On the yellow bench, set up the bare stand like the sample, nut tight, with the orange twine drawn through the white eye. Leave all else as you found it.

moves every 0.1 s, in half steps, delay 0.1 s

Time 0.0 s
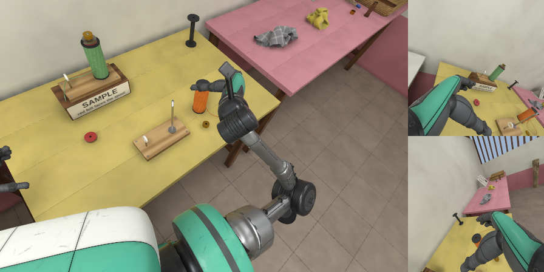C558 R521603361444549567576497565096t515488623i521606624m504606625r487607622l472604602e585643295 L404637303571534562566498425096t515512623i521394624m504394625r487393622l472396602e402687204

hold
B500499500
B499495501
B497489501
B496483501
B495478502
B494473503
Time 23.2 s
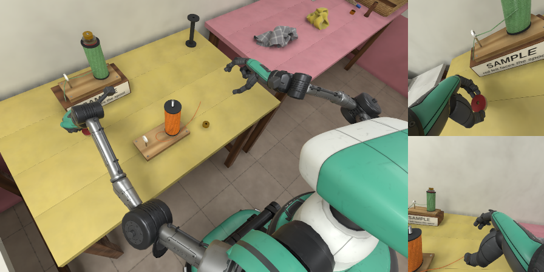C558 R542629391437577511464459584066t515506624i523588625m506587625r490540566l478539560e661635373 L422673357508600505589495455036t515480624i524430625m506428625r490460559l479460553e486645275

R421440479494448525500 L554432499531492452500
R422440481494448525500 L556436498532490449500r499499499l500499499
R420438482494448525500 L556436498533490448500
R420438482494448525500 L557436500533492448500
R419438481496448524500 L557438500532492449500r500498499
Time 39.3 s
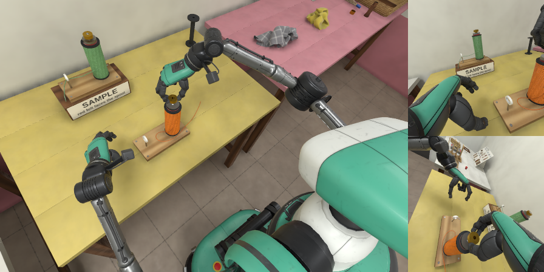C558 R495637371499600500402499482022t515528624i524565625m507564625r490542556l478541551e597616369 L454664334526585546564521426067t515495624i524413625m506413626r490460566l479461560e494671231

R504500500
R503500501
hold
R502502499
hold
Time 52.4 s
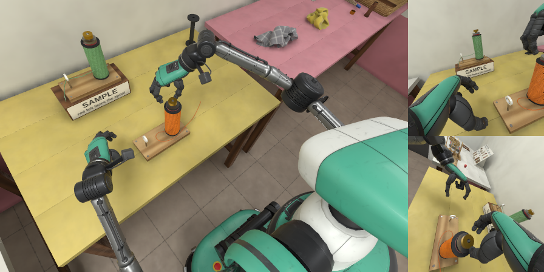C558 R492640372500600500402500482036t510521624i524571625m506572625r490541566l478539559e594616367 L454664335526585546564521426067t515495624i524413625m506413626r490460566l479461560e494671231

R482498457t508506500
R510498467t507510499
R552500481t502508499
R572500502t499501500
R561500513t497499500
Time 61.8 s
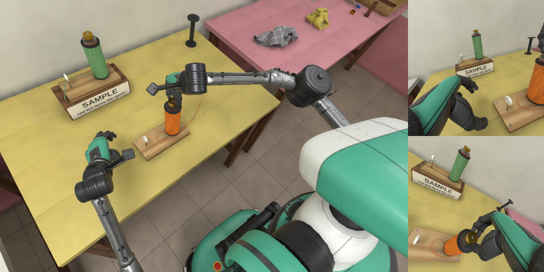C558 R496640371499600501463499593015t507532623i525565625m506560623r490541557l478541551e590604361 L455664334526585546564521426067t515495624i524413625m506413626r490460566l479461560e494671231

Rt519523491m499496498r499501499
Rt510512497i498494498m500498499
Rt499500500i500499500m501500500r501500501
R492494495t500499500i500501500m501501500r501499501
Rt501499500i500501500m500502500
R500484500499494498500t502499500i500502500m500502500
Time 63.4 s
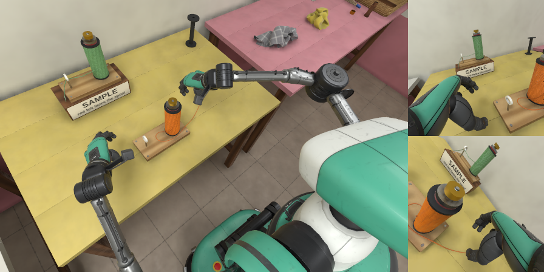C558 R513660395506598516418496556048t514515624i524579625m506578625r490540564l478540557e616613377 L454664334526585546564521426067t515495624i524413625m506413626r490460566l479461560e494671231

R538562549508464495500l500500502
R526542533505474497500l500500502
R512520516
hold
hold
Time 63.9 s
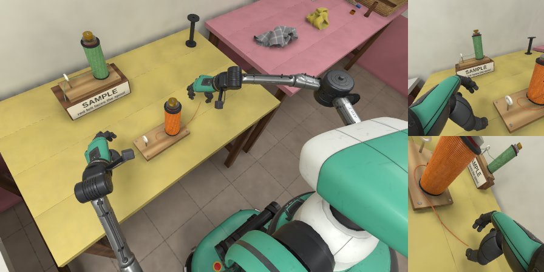C558 R521674406505597524405497531048t515515624i524579625m506578625r490540566l478539559e626620379 L454664334526585546564521426067t515495624i524413625m506413626r490460566l479461560e494671231

hold
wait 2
R502496499
hold
R500498500
hold
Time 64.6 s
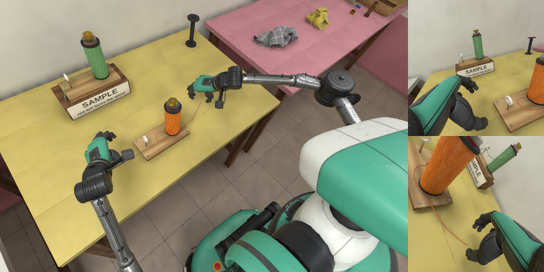C558 R522674406505597524405497532048t515515624i524579625m506578625r490540566l479539559e627620379 L454664334526585546564521426067t515495624i524413625m506413626r490460566l479461560e494671231

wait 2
Rt500497500i499504501m500496498
Rt500489501i497513502m499480488
Rt500480500i495519500m499467468
Rt500477499i494520498m500472459
Rt500483498i494514497m501485467
Rt500491498i496508498m501499482
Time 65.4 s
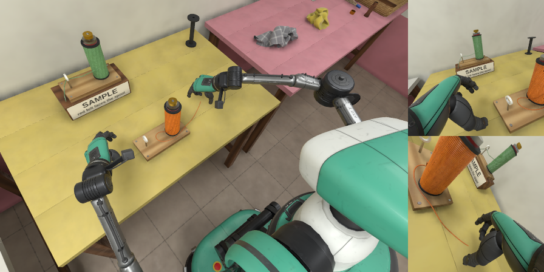C558 R521674406505597524405497532061t515497625i519598626m505547595r490540566l479539559e626620379 L454664334526585546564521426067t515495624i524413625m506413626r490460566l479461560e494671231

Rm501499491
Rm500500495
R500500500t500506501i500497501
R500510500t500512501i500492501
R500520500t500515500i500488501
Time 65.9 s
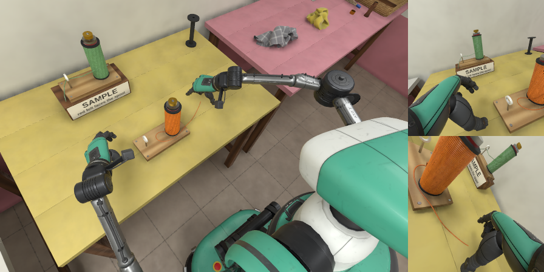C558 R521674406505597524405497532070t515489623i515604624m506544575r490540566l479539559e626620379 L454664334526585546564521426067t515495624i524413625m506413626r490460566l479461560e494671231

R502524499t500513496i500490500
R500522500502500499500t500512490
R500520500t501512484i500493491
R500520500t501509487i500489484
R500520500t501510491i501489483
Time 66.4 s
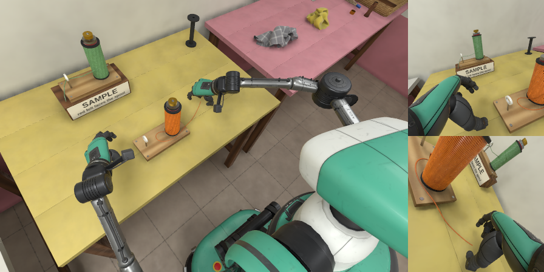C558 R521680406505597524405497532039t516512615i515588624m506544574r490540566l479539559e626622379 L454664334526585546564521426067t515495624i524413625m506413626r490460566l479461560e494671231

R500518500t501510497i501491490
R500516500t501511499i501490497
R502514499t501508500i501490500
R502512499t499499500i500498499
R500510500t500504497i501493496m500500498r500501498l500500498
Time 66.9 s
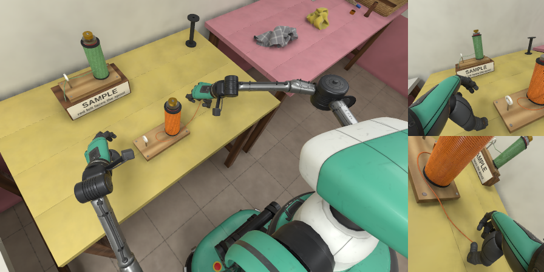C558 R521685406505597525405497532015t517527607i517570608m506544574r490540566l479539559e625624379 L454664334526585546564521426067t515495624i524413625m506413626r490460566l479461560e494671231

R500512500t500496500i501496500m501500500r500500501l501500500
R500516500t500501500m500500501r500500501
R500520500i500500501m500500501r500500501l500500501e497502499
R500522500t501511497i501491496m500500498r500501498l500500499
R500518500t501501500i499500500m499500500r499500500l500499500
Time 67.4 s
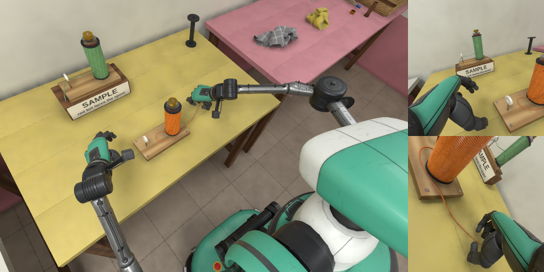C558 R522689406506597524405497532013t517527606i518565608m506544574r490540566l479539559e625626378 L454664334526585546564521426067t515495624i524413625m506413626r490460566l479461560e494671231

R502516499t500502499i500497499m499500500r499500500l501500500
R502510499t500497501i499505502m500500501r500500501l500500501
Rt500498501
Rt500498502i499504502
Rt500497502i499504502
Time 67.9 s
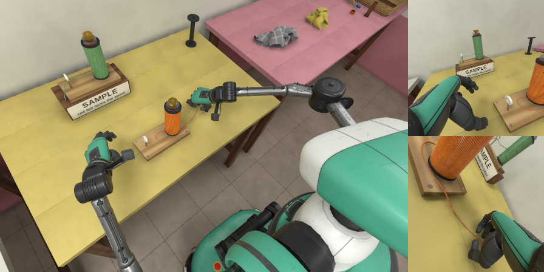C558 R521691406505597525405497532008t517531605i518563606m506543574r490540566l479539560e624627378 L454664334526585546564521426067t515495624i524413625m506413626r490460566l479461560e494671231

Rt501500502i500500502
Rt500503501i500497501
R501506502i500496501
Rt500504500i500496500
Ri500496501
Ri500496501
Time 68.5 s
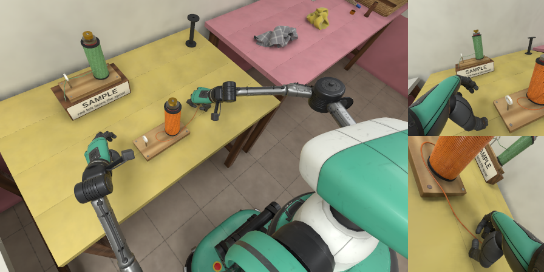C558 R521691406505597525405497532004t517533606i518560607m506543574r490540566l479539560e624627378 L454664334526585546564521426067t515495624i524413625m506413626r490460566l479461560e494671231

Rt500502501i500496501
Rt500502501i500496501
Rt500503501i500496501
Rt501503500i501496500
Ri501496500
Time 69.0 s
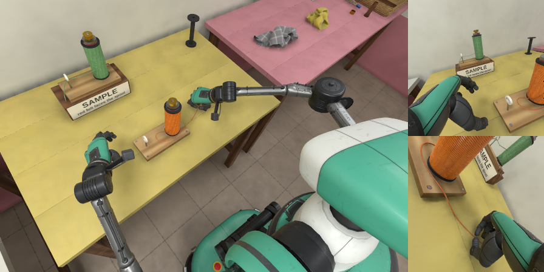C558 R521691406505597525405497532000t517537606i519555607m506543574r490540566l479539560e624627378 L454664334526585546564521426067t515495624i524413625m506413626r490460566l479461560e494671231

Rt500502500i500496500
Rt500503500
Rt500503500
Rt500504500
Rt501501499i500499500
Rt501503498i501497499m500500499r500500498l500500498
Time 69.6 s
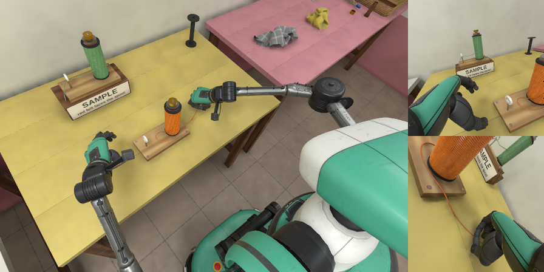C558 R521691406505597525405497532000t517541606i519552607m506543574r490540566l479539560e624627378 L454664334526585546564521426067t515495624i524413625m506413626r490460566l479461560e494671231

Rt501505497i501494498m500500497r500500497l501500497
Ri501494497
Rt501505497m500500497r500500497l501501497
Rm500500497r500500497
Rm500500497l500500498
Rm500500497r500500497l500500498
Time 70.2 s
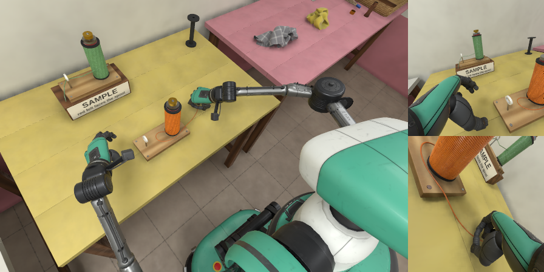C558 R521691406505597525405497532000t517540606i519551607m507544569r490540561l479540555e624627378 L454664334526585546564521426067t515495624i524413625m506413626r490460566l479461560e494671231

Rm500500497l500500498
R504504500m500500497r500501497l500501498
R504500500m500500497l500501498
R503492501r500501498
R501484502m500501498l500501498
R500472500t501505498i501496498r499501499
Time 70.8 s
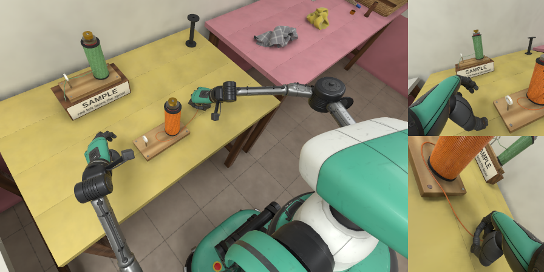C558 R521691406505597524405497532000t517540606i519551607m507544564r490541557l478541552e624627378 L454664334526585546564521426067t515495624i524413625m506413626r490460566l479461560e494671231

R502468499t500503499i500497499l500501500
R500464500t500502499i500498499m500500501r500501501l500500501
R500464500m500500502l501499502
R499476498m500500503r500500502l501499502
hold
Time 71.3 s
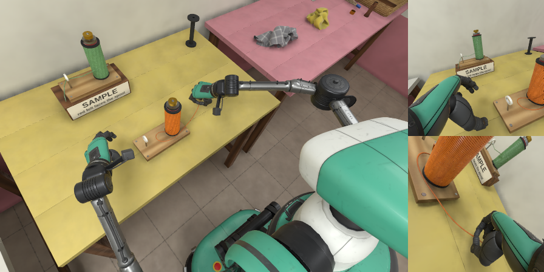C558 R521683406505597525405497532000t517540606i519551607m507544564r490542557l478541552e625624379 L454664334526585546564521426067t515495624i524413625m506413626r490460566l479461560e494671231

hold
hold
hold
Li500499500m500501500
Rl500500501 Lt500504501i498494501m499512496
Lt500510500i495488500m498534480
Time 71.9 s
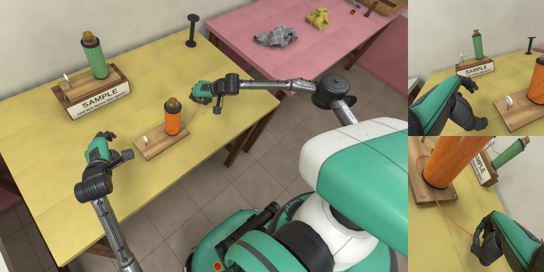C558 R521682406505597524405497532000t517540606i519551607m507545566r490542559l479541553e625623379 L454664334526585546564521426067t515495624i524412625m506413626r490460566l479461560e494671231

Lt500515499i493485499m499539462
Lt501513498i494489497m501529459
hold
hold
Li499499500m500501494
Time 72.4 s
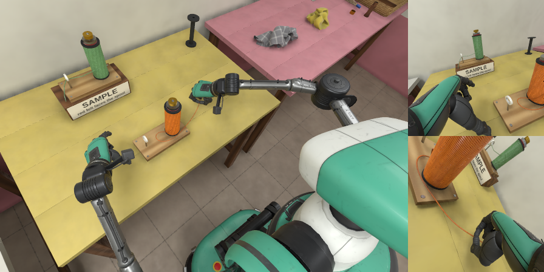C558 R521682406505597524405497532000t517540606i519551607m507545566r490542559l478541554e625623379 L454664334526585546564521426070t515511623i516396624m506456581r490460566l479461560e494671231

Lt500501500m500500495
hold
hold
hold
hold
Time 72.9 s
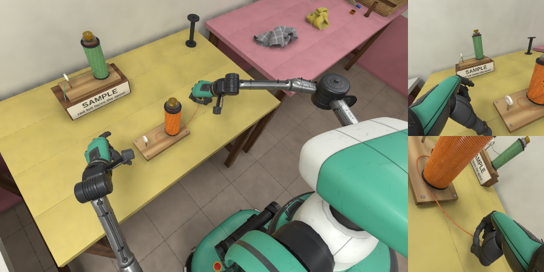C558 R521682406505597524405497532000t517540606i519551607m507545566r490542559l478541554e625623379 L454664334526585546564521426072t515512623i515395624m506457574r490460566l479461560e494671231

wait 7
R500492478508488495500 L511510491501500502500t500495502i500511502
R500486455519476488500e498478501 L523522481502500503500t500489502i500517502
R500480436525466484500 L529528475505500504500t500489501i500516501
R500478429529462482500t501503498i501497498l501500500 L529528472505500504500t499488500i500511500
R500478426530462481500t501504498i501496498l501500499 L529530472505500504500t499490500i500511500
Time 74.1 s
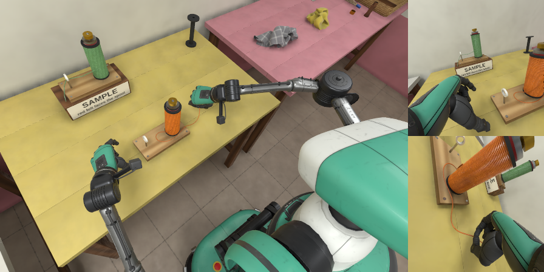C558 R521679397508592539401503514000t517540606i519551607m507545566r490542559l478541554e625620379 L459669330524584549564524427052t516501625i515412626m506457574r490460566l479461560e498674226

R502480428530462481500m500500499r500500498l500500498 L531532473505500504500t500489500i500512500
R502480428529462479500t501505497i501495497m500500498r500501498 L532530475504500502500t500489500i500511500
R502478428529462479500t501506497m500500497r500501498l500501498e473466491 L531530473502500503500t500490500i500512500
R502478428530462481500i501494497e472464489 L529528475503500505500t500490500i500513500
R502478428530462481500i500495497r500500499e468466487 L525524479505500504500t500491500i500506500
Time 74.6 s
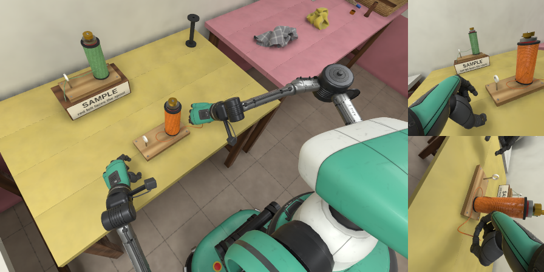C558 R521672379505575565404522482000t518540606i520551607m507545564r490543557l478541552e620613378 L466677323521583552563529428028t515486625i515429626m506457574r490460566l479461560e510679216

R501484431529462479500t500505497e468470487 L516516488t500490500i500506500
R498484437528462480500t500503498i500497498e466470484 Lt500489500
R494488447528462480500m500500502r500500501l501499501 Lt500497499i500508498
R488492455530462481500r500499502l501499502 Lt500498500i500501500
R482498464530462481500m500500503 Lt500498500i500501500
